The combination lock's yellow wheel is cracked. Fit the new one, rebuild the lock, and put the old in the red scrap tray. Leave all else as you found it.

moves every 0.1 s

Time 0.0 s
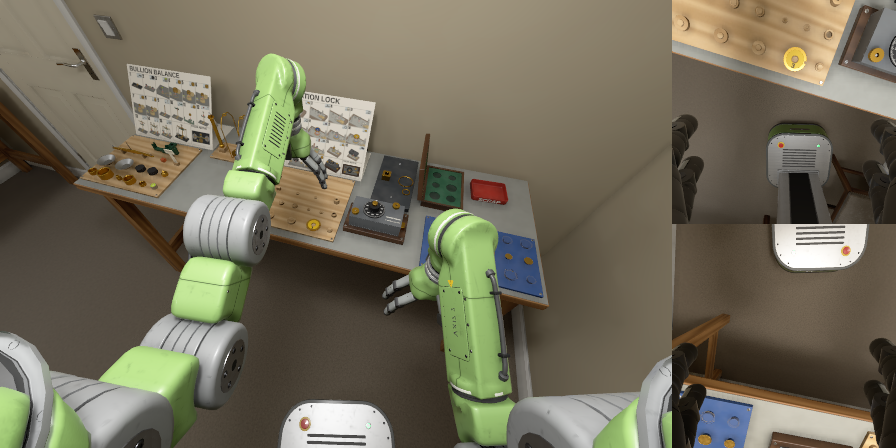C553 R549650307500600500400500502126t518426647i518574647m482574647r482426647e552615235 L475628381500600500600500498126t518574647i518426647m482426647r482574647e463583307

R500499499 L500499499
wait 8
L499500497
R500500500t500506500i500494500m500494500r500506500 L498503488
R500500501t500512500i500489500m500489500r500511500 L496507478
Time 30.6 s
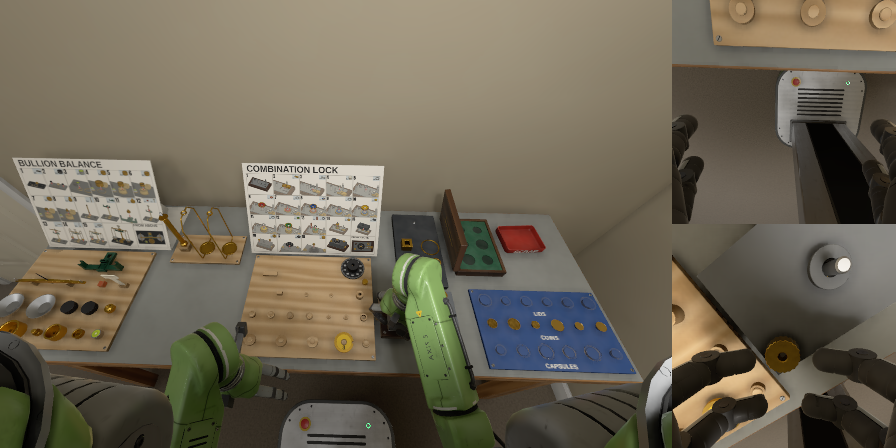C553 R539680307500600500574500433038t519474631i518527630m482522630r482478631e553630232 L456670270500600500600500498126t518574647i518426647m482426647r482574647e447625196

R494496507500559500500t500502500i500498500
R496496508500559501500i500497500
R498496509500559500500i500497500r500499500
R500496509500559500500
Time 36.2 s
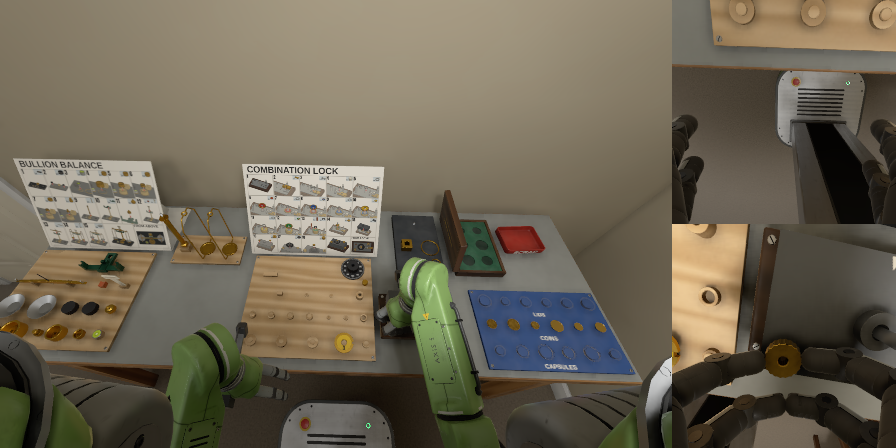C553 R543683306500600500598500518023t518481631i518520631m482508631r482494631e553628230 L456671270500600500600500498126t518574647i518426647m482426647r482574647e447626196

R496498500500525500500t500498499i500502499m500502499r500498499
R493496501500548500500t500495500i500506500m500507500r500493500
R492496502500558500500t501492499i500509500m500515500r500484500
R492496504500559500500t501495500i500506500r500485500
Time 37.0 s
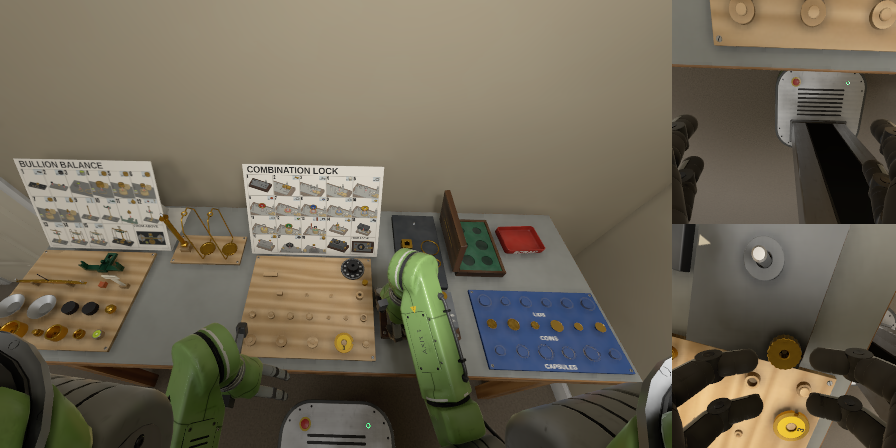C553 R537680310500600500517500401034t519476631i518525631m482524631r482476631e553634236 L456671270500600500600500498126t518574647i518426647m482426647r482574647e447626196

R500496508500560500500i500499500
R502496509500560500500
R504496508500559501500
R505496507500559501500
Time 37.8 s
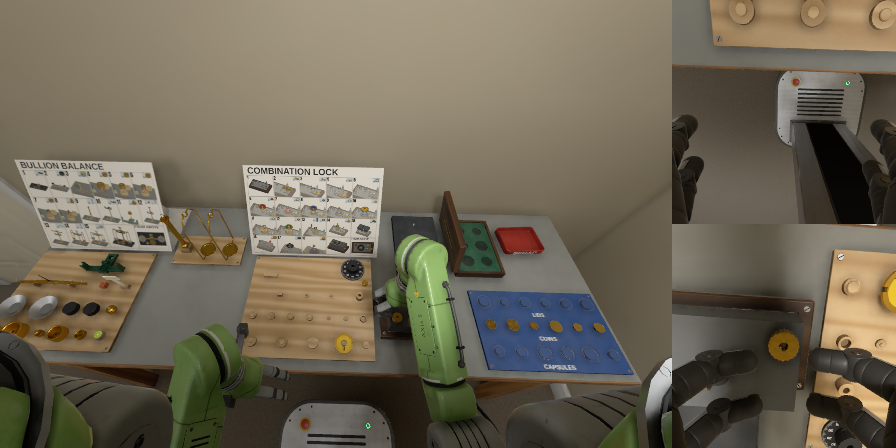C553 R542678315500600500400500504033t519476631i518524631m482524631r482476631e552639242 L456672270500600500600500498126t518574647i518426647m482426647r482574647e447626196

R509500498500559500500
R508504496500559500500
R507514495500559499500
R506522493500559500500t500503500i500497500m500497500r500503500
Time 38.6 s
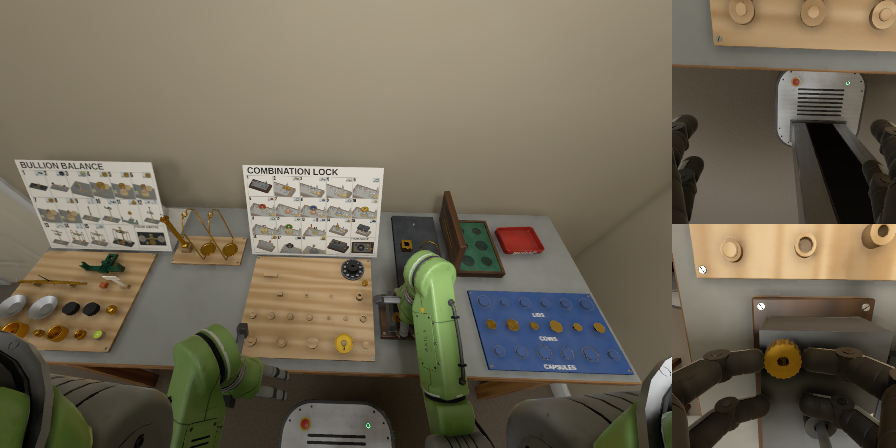C553 R546685310500600500500500600023t519480631i518519631m482518631r482482631e552648238 L456672270500600500600500498126t518574647i518426647m482426647r482574647e447626196

Ri500499500m500495500r500505500
Ri500500499m500495500r500505500
R500500500t500499500i500500499m500495500r500505500
Rm500495500r500505500
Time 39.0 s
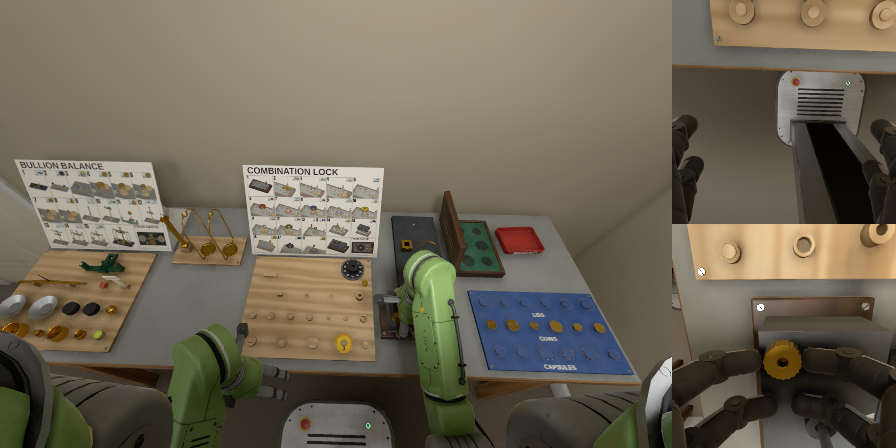C553 R546685310500600500501500600026t519478631i518519631m482512631r482487631e552648238 L456672270500600500600500498126t518574647i518426647m482426647r482574647e447626196

Rm500495500r500505500
Rm500495500r500505500
Rm500495500r500505500
Rt500505499i500496499m500497498r500503498
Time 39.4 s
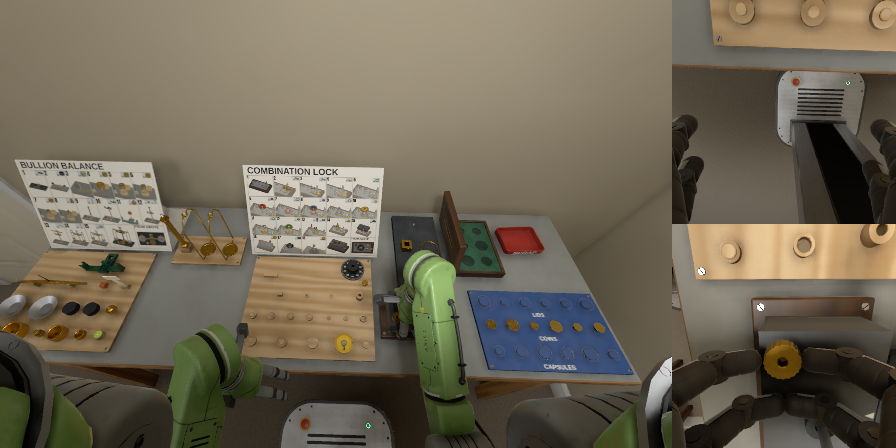C553 R546685310500600500501500600026t519478631i518519631m482507631r482493631e552648238 L456672270500600500600500498126t518574647i518426647m482426647r482574647e447626196

Rt500509497i500492496m500494495r500506495
Rt500510496i500487494m500490492r500510492
hold
Rt500509496i500486494m500489494r500511494
R500499501500491500500
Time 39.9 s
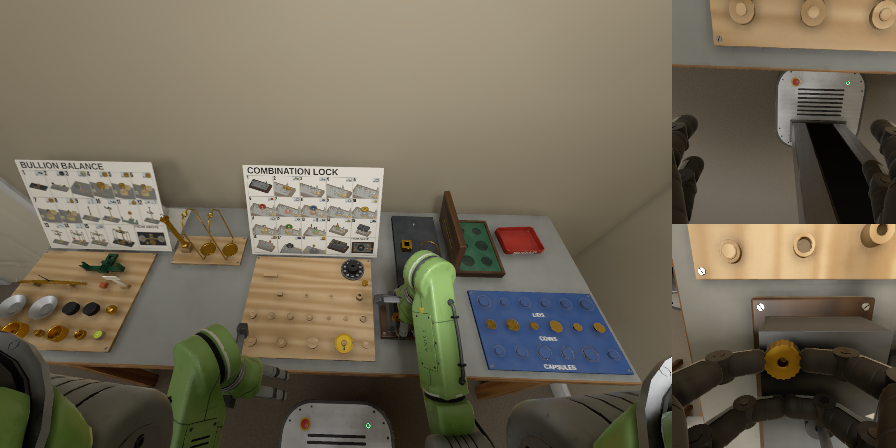C553 R546685310500600500499500600019t519482630i518517630m482506629r482494629e552648238 L456672270500600500600500498126t518574647i518426647m482426647r482574647e447626196

R499499505500468500500
R498500507500449500500t500509496
R496500508500442500500
R494500507500441500500
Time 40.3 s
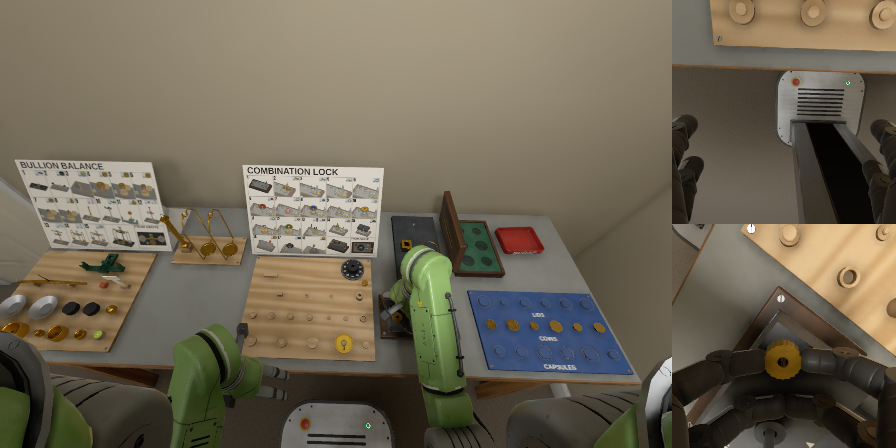C553 R545685313500600500432500573019t519482630i518517631m482506630r482494630e552646241 L456672270500600500600500498126t518574647i518426647m482426647r482574647e447626196

R493499505500440500500
R492499504500440500500
R491500502500441500500
R491500500500441500500
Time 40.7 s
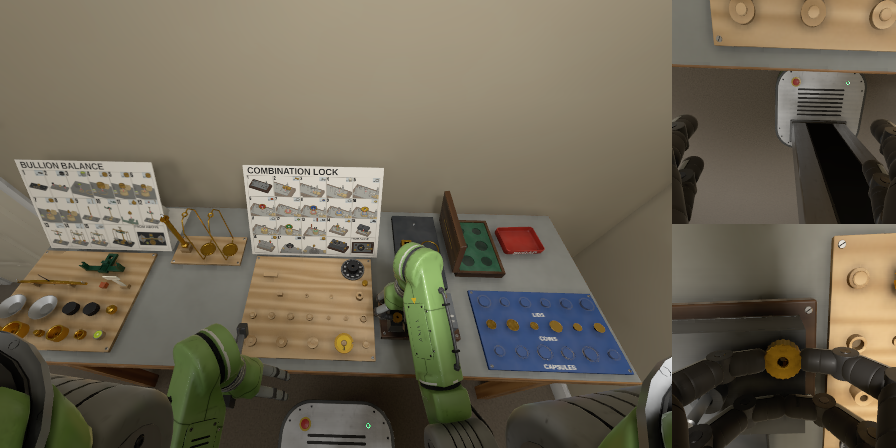C553 R541685315500600500400500493019t519482631i518517631m482506630r482494630e552644242 L456672270500600500600500498126t518574647i518426647m482426647r482574647e447626196

R492500498500440500500
R492500496500440501500
R493500494500441501500
R495500493500441500500
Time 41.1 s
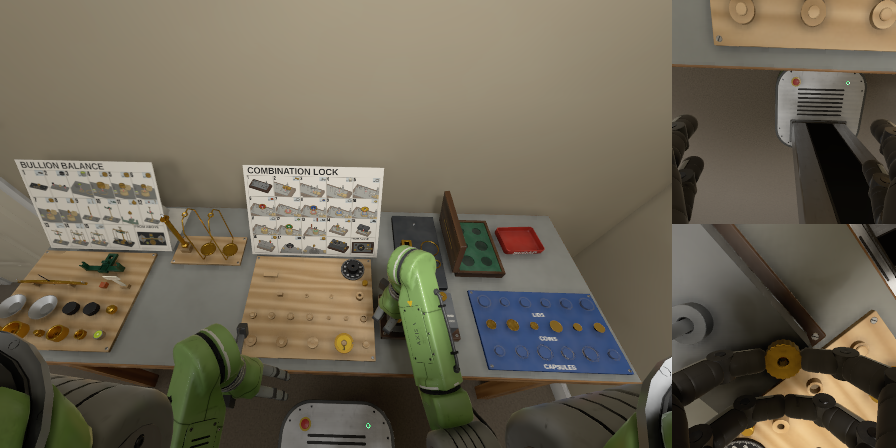C553 R538685313500600500442500418019t519483631i518517631m482506630r482494630e552641240 L456672270500600500600500498126t518574647i518426647m482426647r482574647e447626196

R497500492500440500500
R498500491500440500500
R500499491500441501500
R502500491500441501500
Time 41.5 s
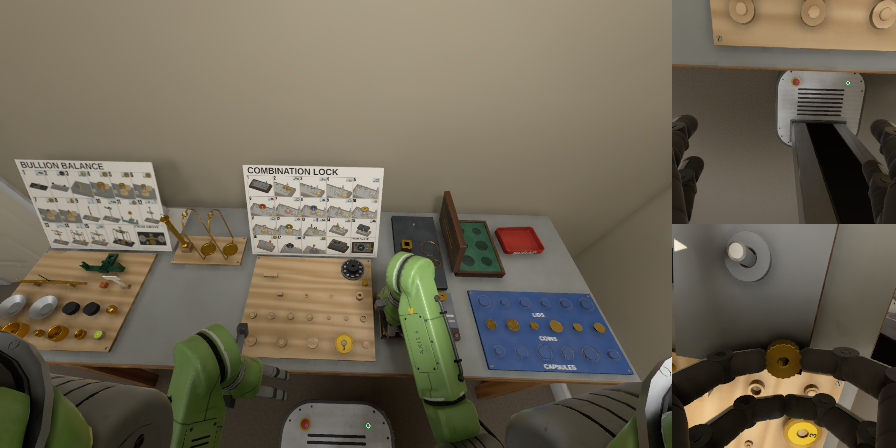C553 R537684309500600500528500404019t519483631i518517631m482506630r482494630e553638236 L456672270500600500600500498126t518574647i518426647m482426647r482574647e447626196

R505500492500440500500
R506500493500440500500
R507500494500441500500
R508500496500441500500
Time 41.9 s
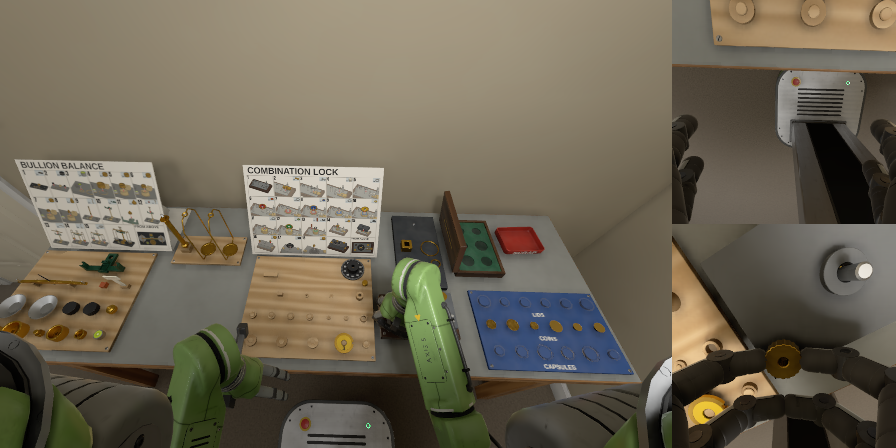C553 R540684306500600500592500461019t519483631i518517631m482506630r482494630e554634232 L456672270500600500600500498126t518574647i518426647m482426647r482574647e447626196

R509500498500440500500
R508499500500450500500t500505497i500491496m500493496r500507496
R504499500500472500500t500501500i500498500m500499500r500501500
Rt500499500i500501500m500501500r500499500
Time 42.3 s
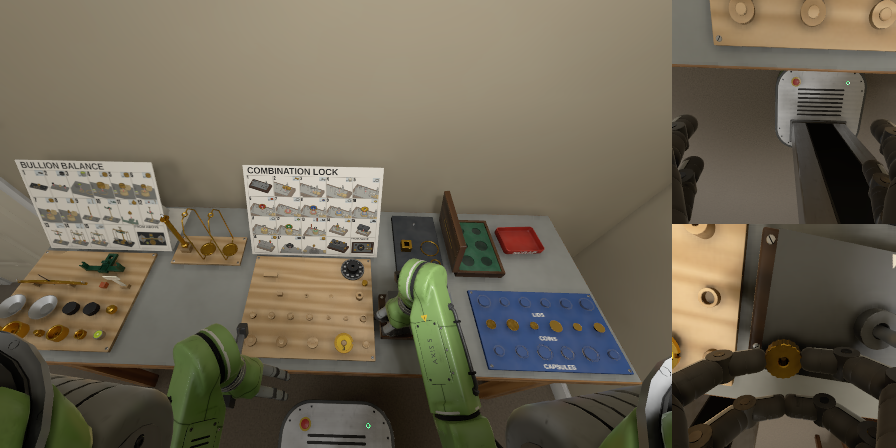C553 R543684306500600500598500518021t519482631i518518632m482506630r482494630e553631231 L456672270500600500600500498126t518574647i518426647m482426647r482574647e447626196

R500499500t500499500i500501500m500502500r500498500
R499499500500510500500t500498499i500501499m500502499r500498499
R495497501500532500500t500498499i500502499m500502499r500498499
R492496501500551500500t500494499i500507499m500510500r500490500
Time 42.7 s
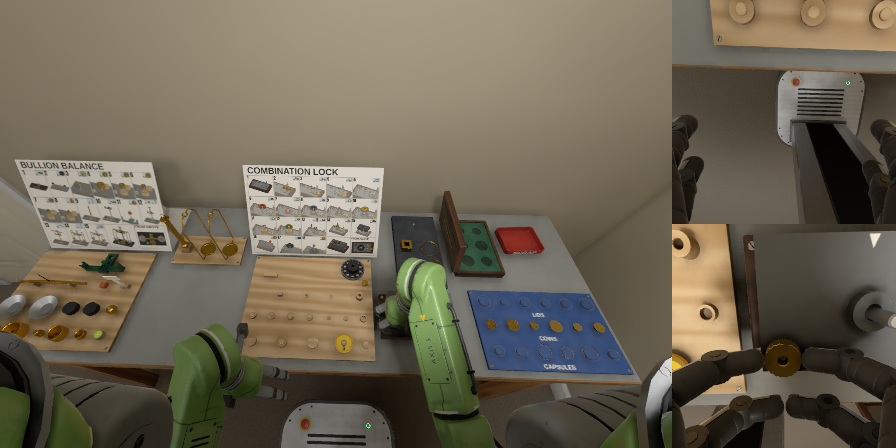C553 R542684306500600500600500497025t519479630i518520631m482508630r482492629e553632231 L456672270500600500600500498126t518574647i518426647m482426647r482574647e447626196

R491496503500559500500t500493500i500508500m500515501r500485501
R492496504500560500500t500497500i500505500m500513501r500487501
R494496506500560500500t500501501i500501500
R495496507500559500500t500502500i500497500
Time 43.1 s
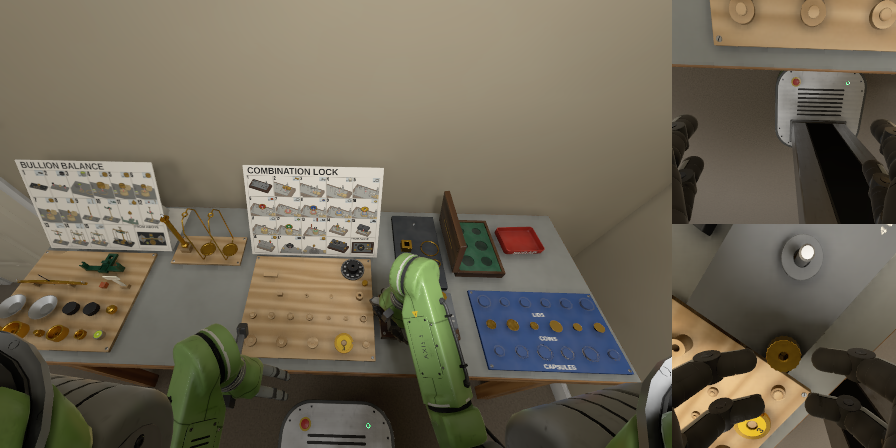C553 R538682308500600500552500414036t519475631i518526631m482523631r482477630e553635234 L456672270500600500600500498126t518574647i518426647m482426647r482574647e447626196

R497496508500559500500
R499496509500559500500i500498500r500499500
R501496509500560500500
R502496509500560500500
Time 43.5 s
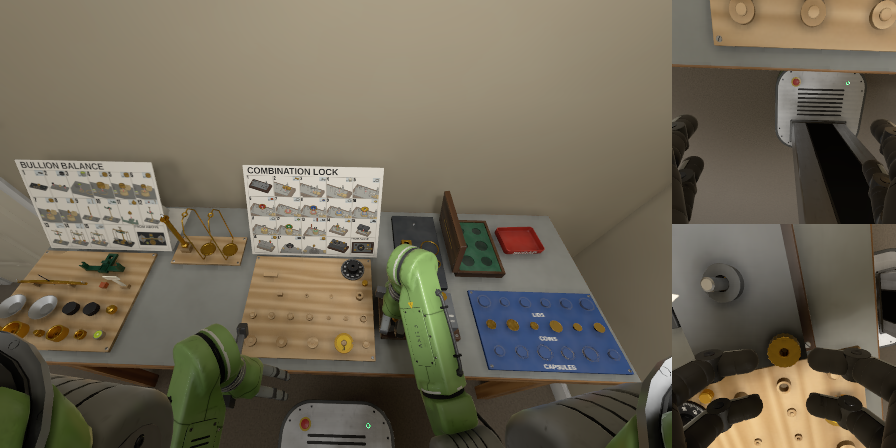C553 R538680312500600500466500406033t519476630i518524631m482524631r482476630e552639239 L456672270500600500600500498126t518574647i518426647m482426647r482574647e447626196

R504496508500559501500
R506496506500559501500e499500507
R508496505500559500500
R508496503499559500500
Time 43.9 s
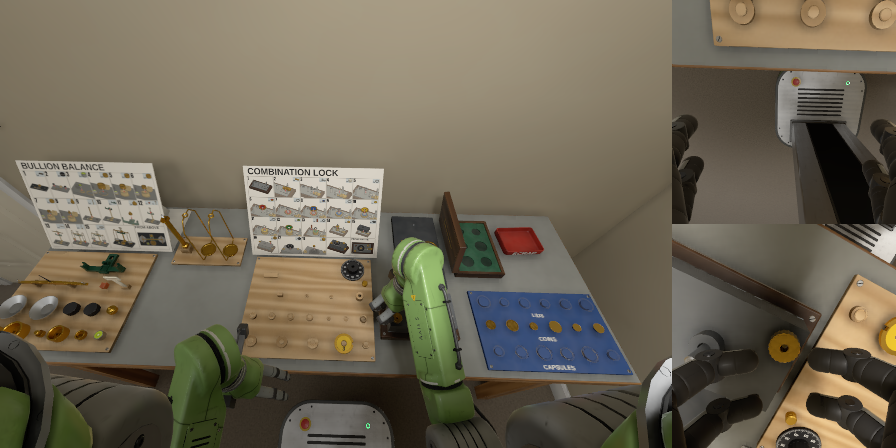C553 R540679315500600500405500467033t519476630i518524631m482524631r482476631e552640242 L456673270500600500600500498126t518574647i518426647m482426647r482574647e447627196

R508497501500559500500
R509498499500559500500
R509500497500559500500
R508506496500559500500
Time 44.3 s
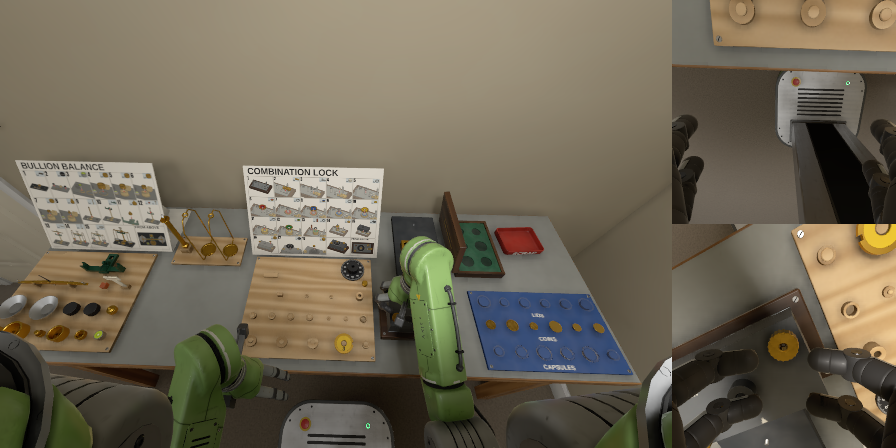C553 R544679314500600500415500553033t519476630i518524631m482524631r482476631e552643243 L456673270500600500600500498126t518574647i518426647m482426647r482574647e447627196

R507518494499559500500
R505522493499559500500t500504500i500495500m500496500r500504500
R504513492500559500500t500505500m500495500r500505500
R502504492500551500500i500495500m500495500r500505500
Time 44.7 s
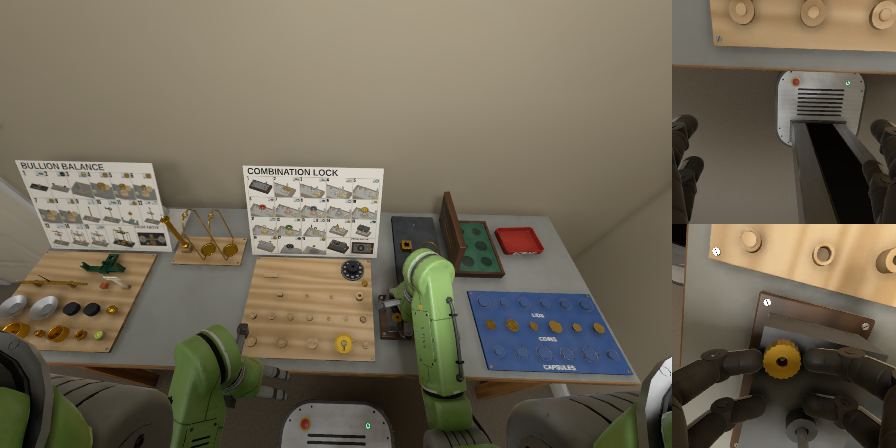C553 R546685311500600500486500599025t519480630i518520631m482520631r482480631e552649239 L456673270500600500600500498126t518574647i518426647m482426647r482574647e447627196

R501501495500528500500t500503500i500495500m500495500r500505500
Rt500497500i500495500m500495500r500505500
Ri500500499m500495500r500505500
Ri500501499m500495500r500505500
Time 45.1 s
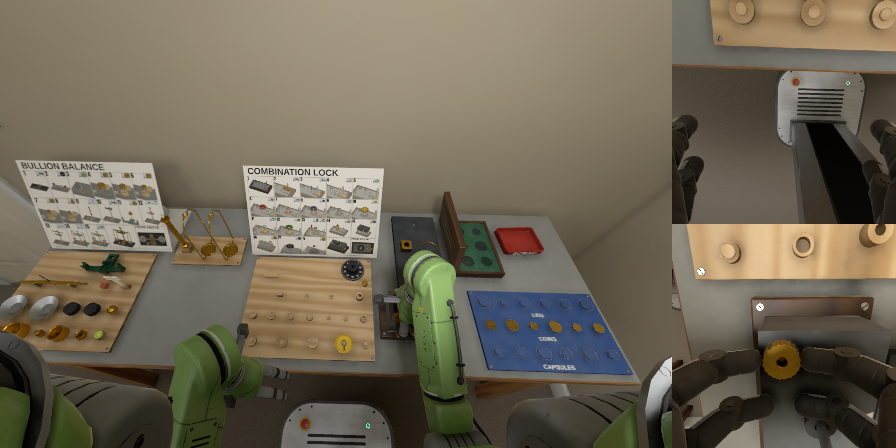C553 R546685310500600500501500600025t519477630i518518631m482514631r482485631e552649239 L456673270500600500600500498126t518574647i518426647m482426647r482574647e447627196

Rm500495500r500505500
R500500499500500500500m500495500r500505500
Rm500495500r500505500
Rm500495500r500505500
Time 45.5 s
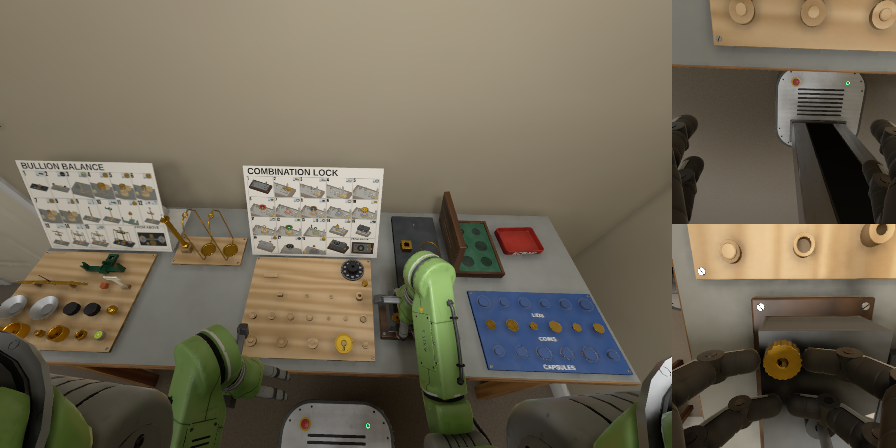C553 R546685310500600500501500600027t519477630i518519631m482508631r482491631e552649238 L456673270500600500600500498126t518574647i518426647m482426647r482574647e447627196

Rm500495500r500505500
Rt500505500i500498499m500498499r500501499
Rt500508498i500493497m500495496r500505496
Rt500510497i500488495m500491493r500509493
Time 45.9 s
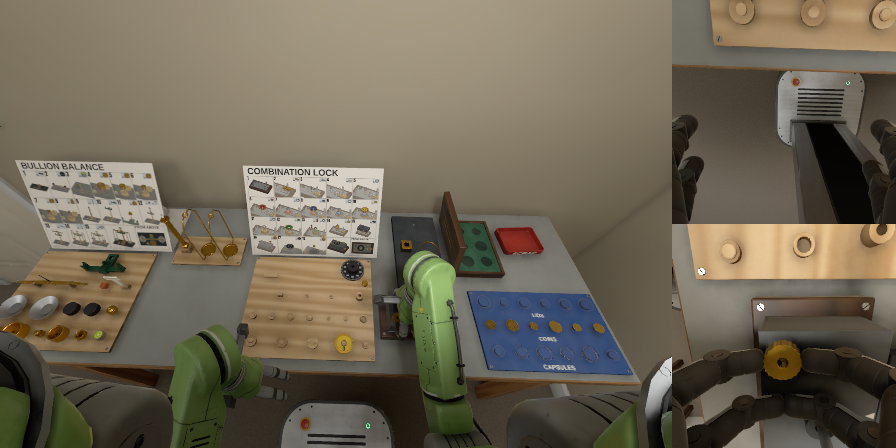C553 R546685310500600500501500600021t519481630i518518630m482506630r482493630e552649238 L456673270500600500600500498126t518574647i518426647m482426647r482574647e447627196

R500499501500491500500t500508496i500488494m500490493r500511493
R499499505500468500500t500509496i500486494m500488494r500512494
R498499507500449500500t500509496
R496499508500441500500m500488493
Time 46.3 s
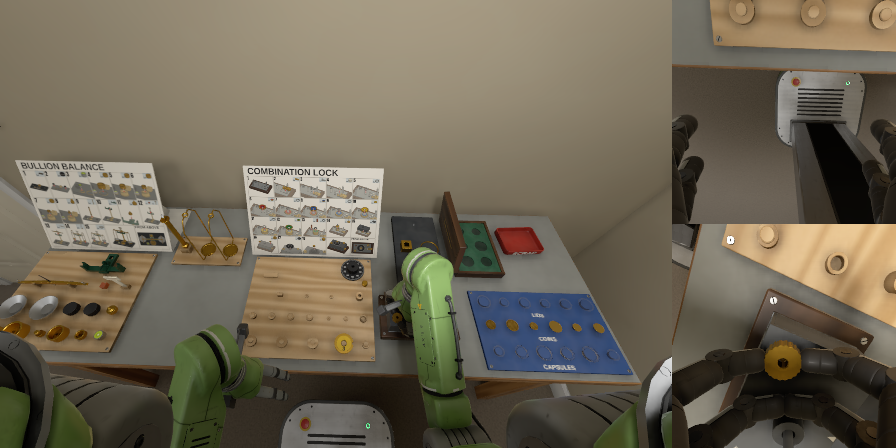C553 R546685313500600500450500587020t519482630i518517630m482505630r482494630e552649240 L456673270500600500600500498126t518574647i518426647m482426647r482574647e447627196

R494500507500440500500r500512493
R493500505500441500500
R492499504500441500500
R492499502500440500500
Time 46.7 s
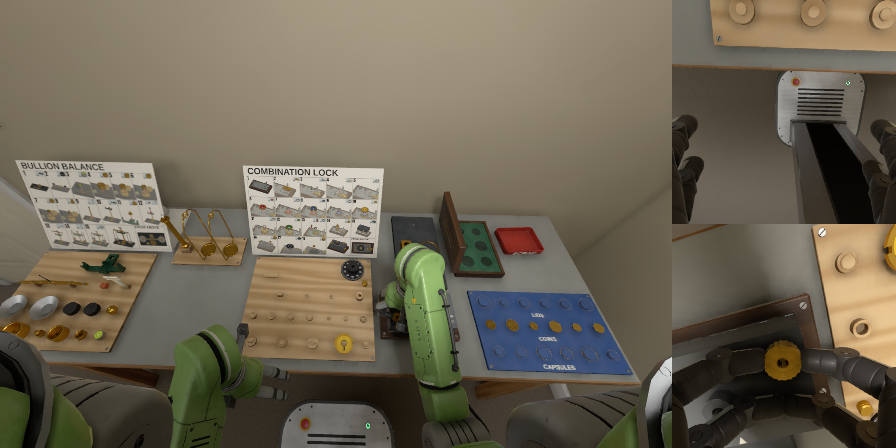C553 R543685315500600500404501526019t519482631i518517630m482505630r482494630e552647243 L456673270500600500600500498126t518574647i518426647m482426647r482574647e447627196

R491500500500440501500
R492500498500441501500
R492499496500441500500
R493499494501441500500
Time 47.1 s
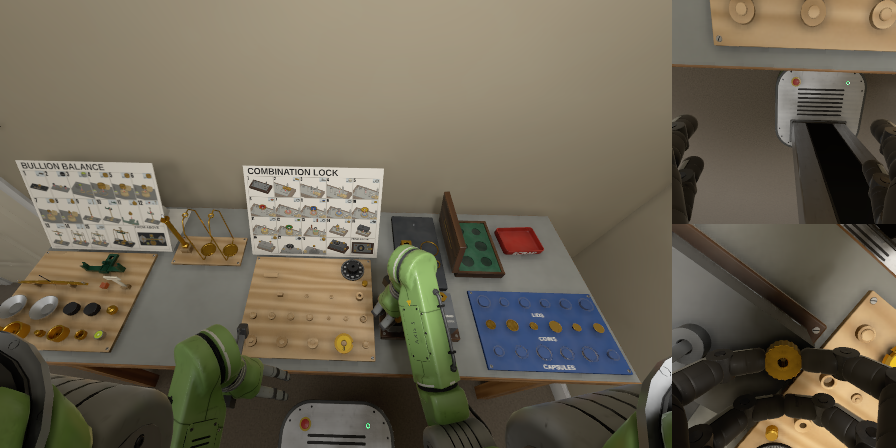C553 R539685314501600500426500433019t519482631i518517630m482505630r482494630e552645242 L456673270500600500600500498126t518574647i518426647m482426647r482574647e447627196

R495500493500440501500
R497500492500440500500
R498500491500441500500
R500500491500441500500
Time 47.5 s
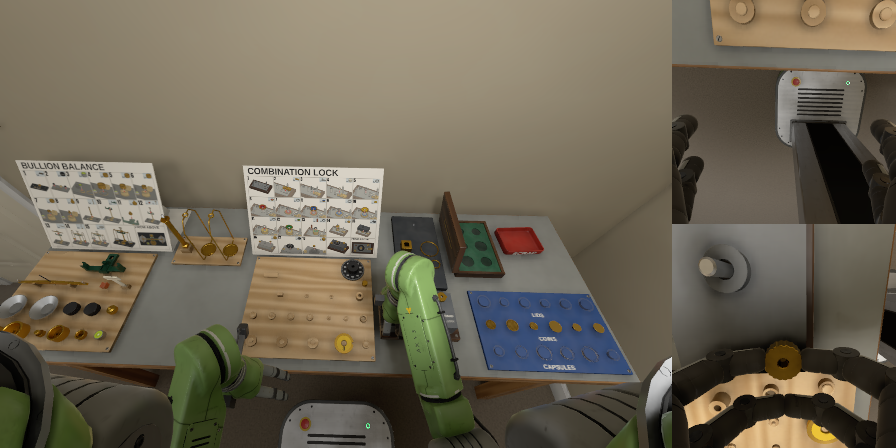C553 R537685311500600500495500400019t519482631i518518630m482505630r482494630e553642238 L456673270500600500600500498126t518574647i518426647m482426647r482574647e447627196

R502500491500441500500
R504500492500440500500
R506500493500440500500
R507499494500441500500
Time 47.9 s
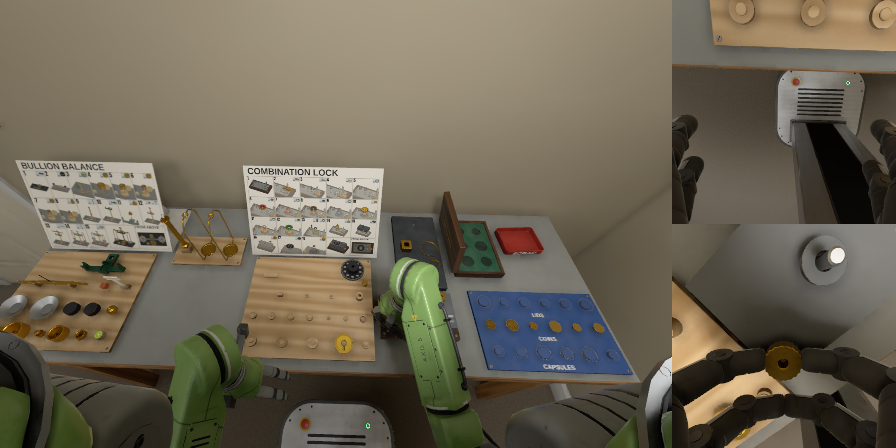C553 R539685307500600500575500433019t519482631i518518630m482505630r482494630e553639234 L456673270500600500600500498126t518574647i518426647m482426647r482574647e447627196

R508500496500441500500
R509500498500440500500
R508499499500450500500t500505498i500491497m500493496r500507496
R504499500500473500500t500501499i500498499m500498499r500502499
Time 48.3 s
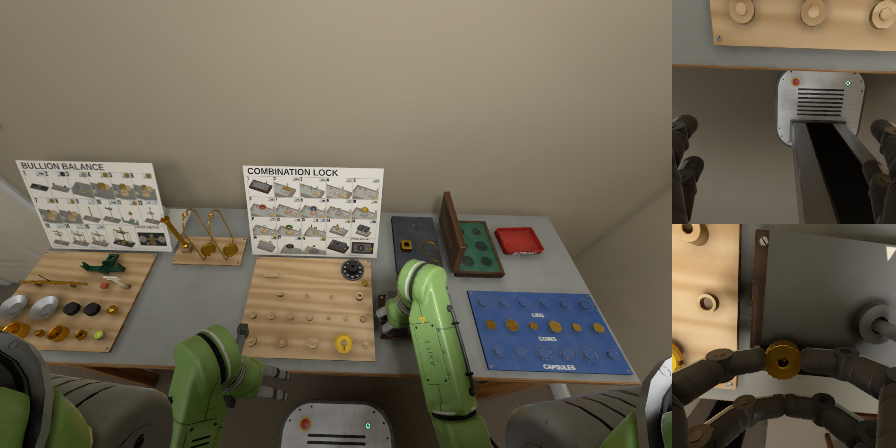C553 R542685306500600500599500510020t519482631i518518631m482505630r482494630e553635231 L456673270500600500600500498126t518574647i518426647m482426647r482574647e447627196

R501499500500492500500t500499500i500501500m500501500r500499500
R500499500i500501500m500502500r500498500
R499499500500509500500t500498500i500501500m500502500r500498500
R495497500500532500500t500498499i500502499m500502499r500498499
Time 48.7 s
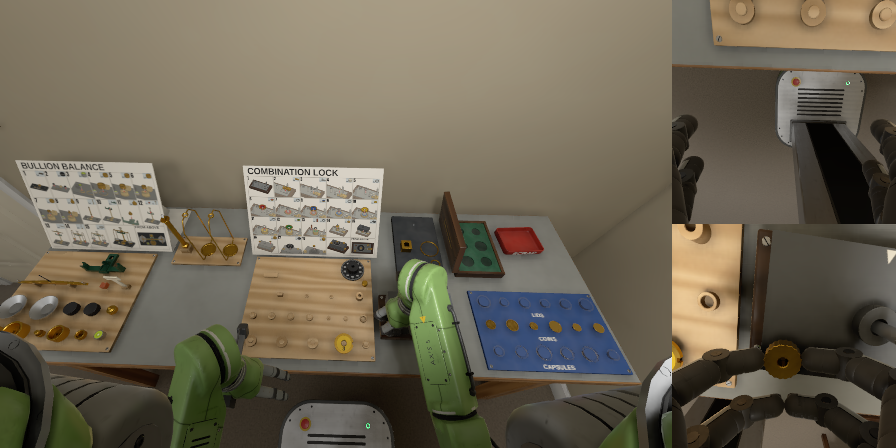C553 R542685306500600500599500513024t519480631i518520631m482508631r482492630e553635231 L456673270500600500600500498126t518574647i518426647m482426647r482574647e447627196

R492496501500551500500t500494499i500507499m500510500r500490500
R491496503500558500500t499494500i500509499m500516500r500485500
R492496504500560500500t499497500i500506500
R494496506500560500500t500501500i500501500
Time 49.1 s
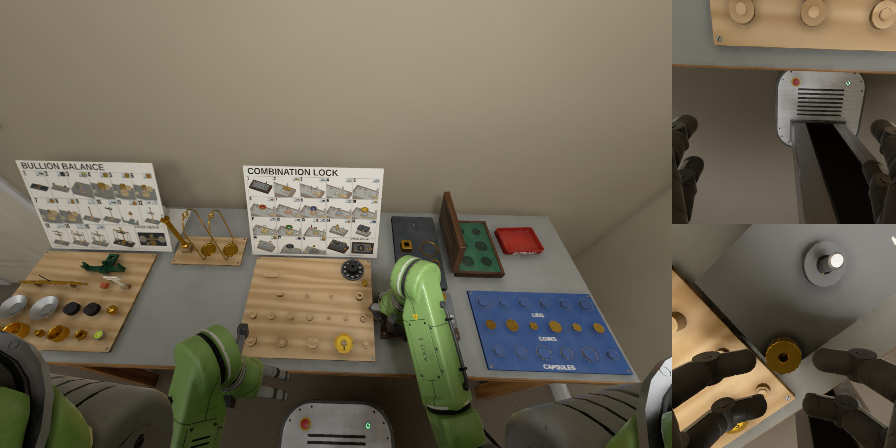C553 R539683307500600500569500428037t518474631i518527630m482522630r482478630e553638234 L456673270500600500600500498126t518574647i518426647m482426647r482574647e447627196

R495496507500559500500t500502500i500497500
R496496508500559501500
R498496509500560501500
R501496509499560500500
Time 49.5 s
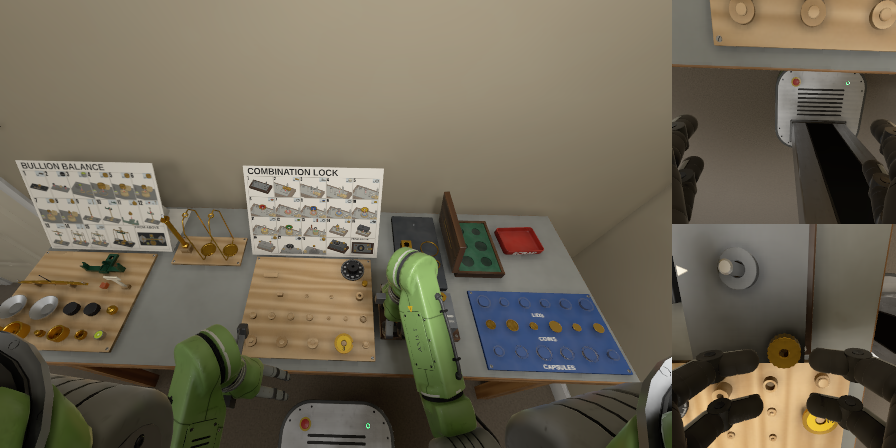C553 R537681311500600500487500401033t518476631i518524630m482524630r482477630e552641238 L456673270500600500600500498126t518574647i518426647m482426647r482574647e447627196

R503495508499559500500e498500510
R505496507500559500500e499496507
R506496507500559500500
R507496505500559500500
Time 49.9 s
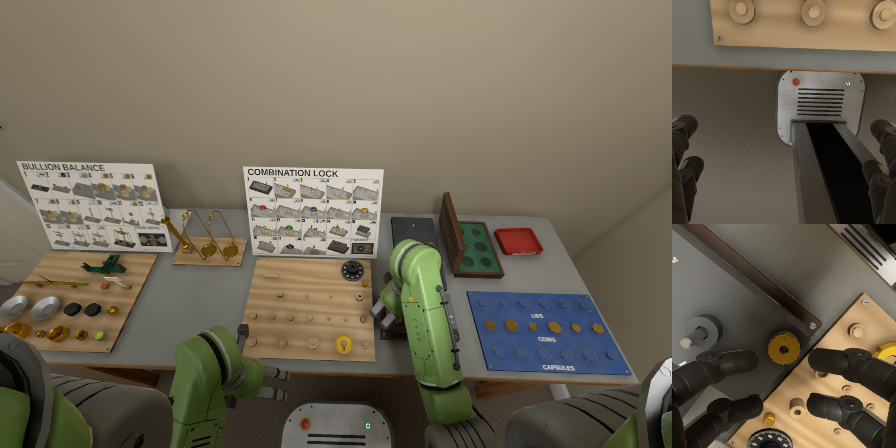C553 R540680314500600500415500447033t518476631i518524630m482524630r482477630e552642242 L456674270500600500600500498126t518574647i518426647m482426647r482574647e447627196

R508496503500559500500
R509497501500559500500
R509498500500559500500
R509500498500559500500
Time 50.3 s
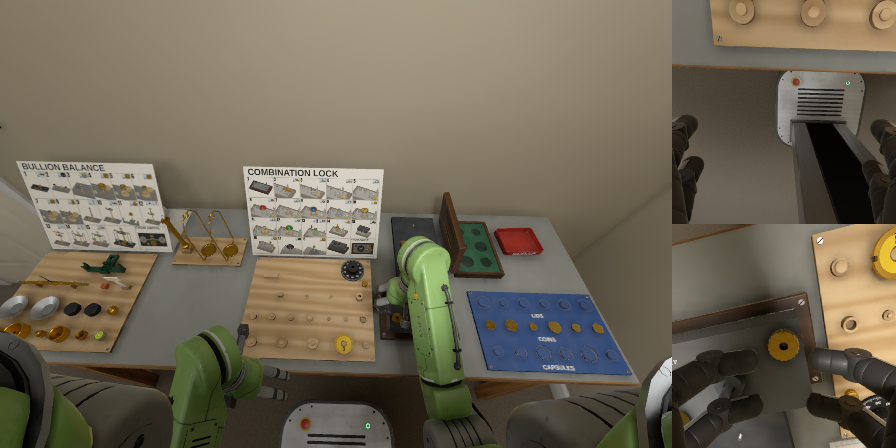C553 R543679315500600500405500532033t518476631i518524630m482524630r482477630e551644243 L456674270500600500600500498126t518574647i518426647m482426647r482574647e447627196

R508506495500559500500
R507518493500560500500
R505522493500560500500t500505500i500496500m500496500r500504500
R504513492500559500500m500495500r500505500
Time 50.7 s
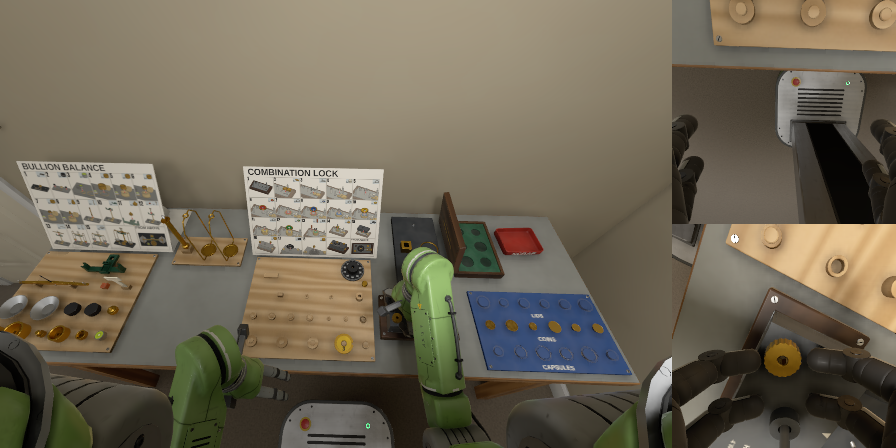C553 R546686312500600500466500594028t518479631i518522630m482522630r482478630e552649240 L456674270500600500600500498126t518574647i518426647m482426647r482574647e447627196

R502504492500550500500t500504500i500495500m500495500
R501500495500528500500t500500499i500495500m500495500r500505500
Rt500497500i500495500m500495500r500505500
R500500500i500501500m500495500r500505500
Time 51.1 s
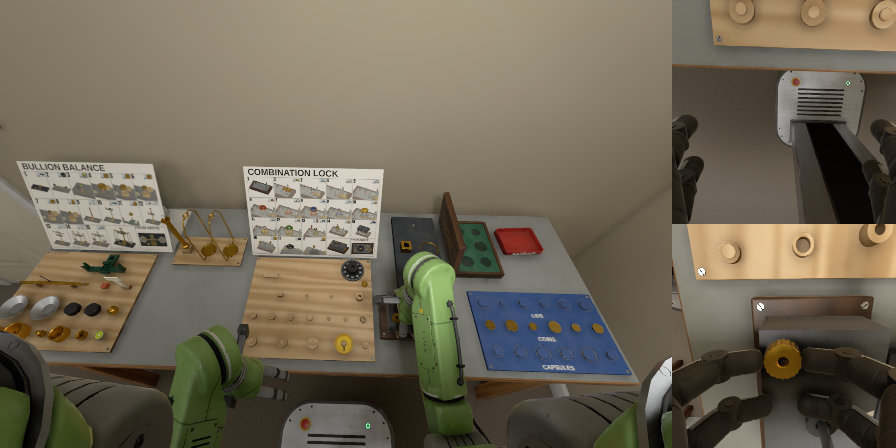C553 R546686310500600500501500600024t518479630i518519631m482517630r482483630e552650238 L456674270500600500600500498126t518574647i518426647m482426647r482574647e447627196

Ri500501500m500495500r500505500
Rm500495500r500505500
Rm500495500r500505500
Rm500495500r500505500
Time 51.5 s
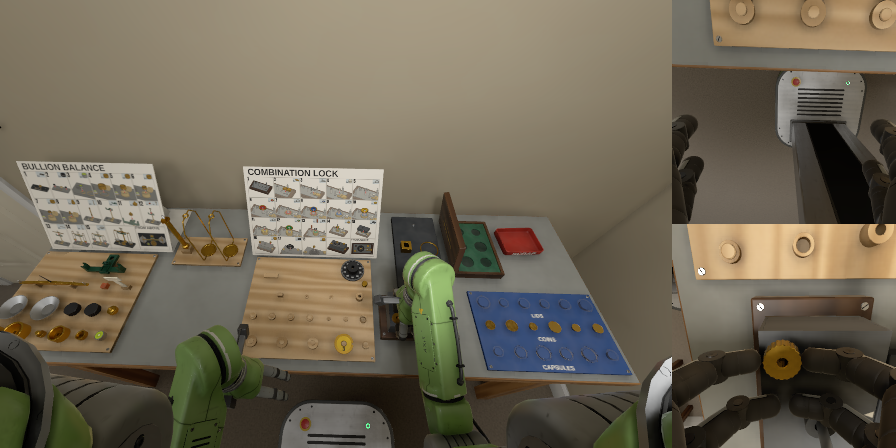C553 R546686310500600500501500600026t518477631i518519631m482510631r482490630e552650238 L456674270500600500600500498126t518574647i518426647m482426647r482574647e447627196

Rm500495500r500505500
Rm500495500r500505500
Rt500506499i500496499m500498499r500502499
Rt500510497i500491496m500493495r500507495
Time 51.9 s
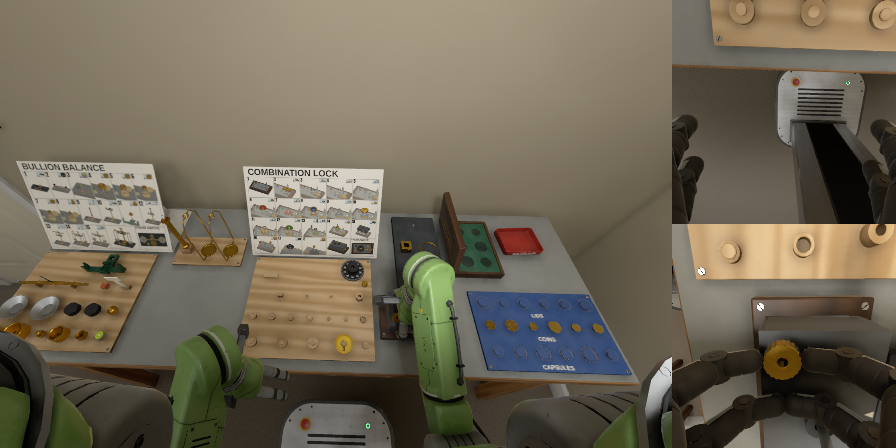C553 R546686310500600500501500600022t518480630i518518630m482507631r482493631e552650238 L456674270500600500600500498126t518574647i518426647m482426647r482574647e447627196

Rt500512495i500486493m500489492r500511492
Rm500489493r500511493
Rt500509496i500486494m500488494r500511494
R499499502500485500500
R499499506500461500500t500509496m500488493
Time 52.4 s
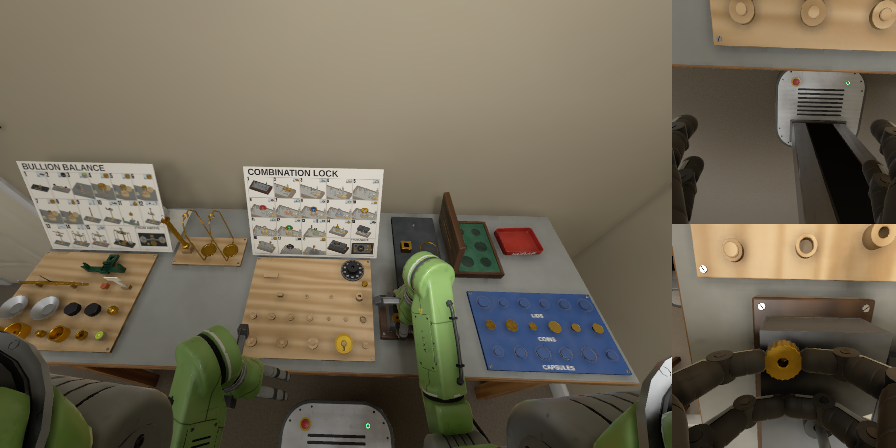C553 R546686310500600500498500600019t518482630i518517630m482506630r482494630e552650239 L456674270500600500600500498126t518574647i518426647m482426647r482574647e447627196

R497500508500445500500r500512493
R495500508500441500500
R494500506500441500500
R493500505500440500500
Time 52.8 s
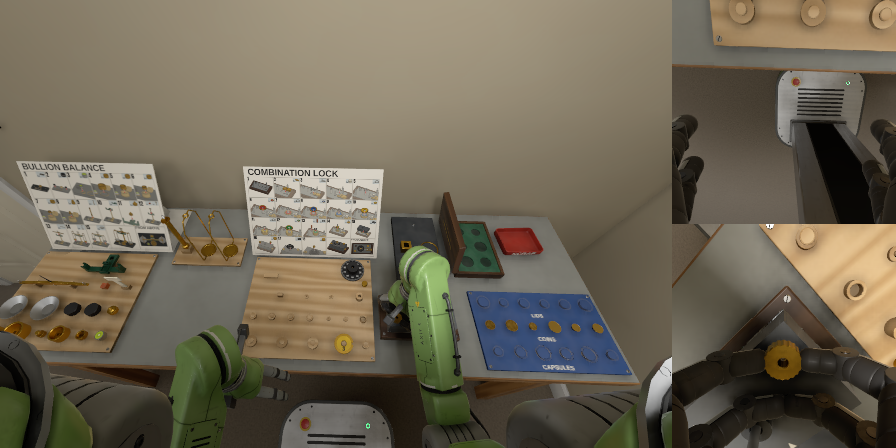C553 R544686314500600500420500560019t518482631i518517630m482505630r482494630e552649242 L456674270500600500600500498126t518574647i518426647m482426647r482574647e447627196

R492500503500440500500
R491500501500441500500
R491500499500441500500
R492500497500440500500
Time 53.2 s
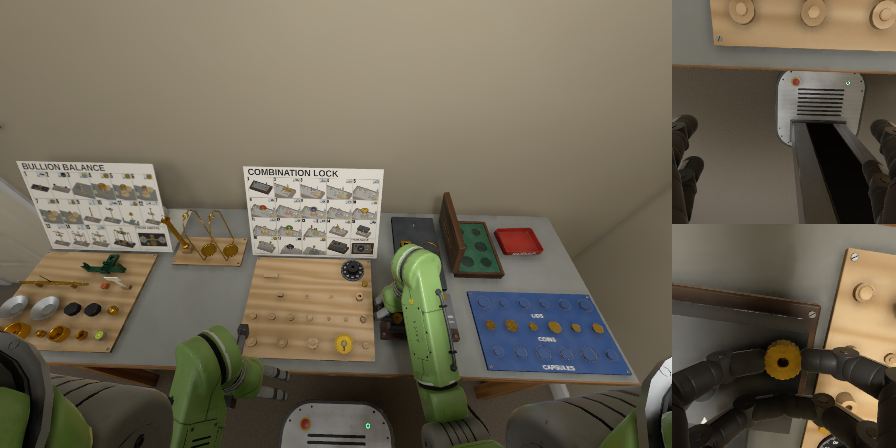C553 R541686315500600500403500476019t518482631i518517630m482505630r482494630e552647243 L456674270500600500600500498126t518574647i518426647m482426647r482574647e447627196

R493499495500440500500
R494499494500441500500
R495500493500441500500
R497500491500441501500
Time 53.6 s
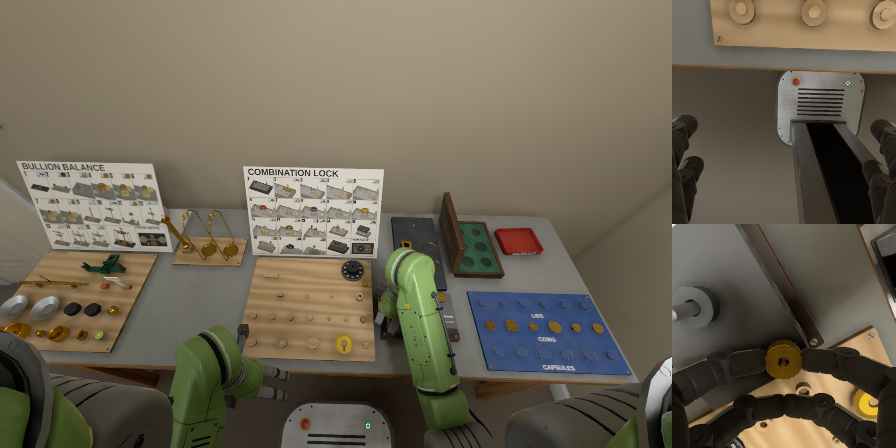C553 R538686312501600500458500409019t518483631i518518631m482505630r482494630e552645240 L456674270500600500600500498126t518574647i518426647m482426647r482574647e448627196

R499500491500440501500
R501500491500440500500
R503500491500441500500
R505500492500441500500
